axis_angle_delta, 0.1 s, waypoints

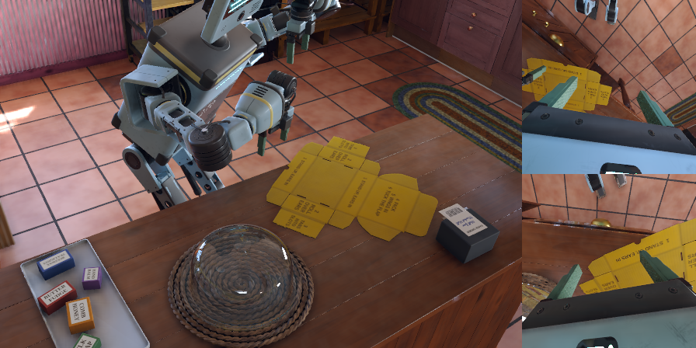R 394 -126 139, -5 -3 -100, 20 98 -4, 105. L 337 155 314, 1 0 -100, 0 100 0, 108. Base. Camera 936 -1364 1104, -33 71 -63, 89 45 5

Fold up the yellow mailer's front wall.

right position: 0.1 0.5 -1.8; rotation: 0.77 -0.42 0.47 1.0; gripper: 6.5
left position: 3.4 -2.1 -3.2; rotation: 0.28 0.96 -0.04 0.5; gripper: 10.0
base: 0.0 0.0 0.0
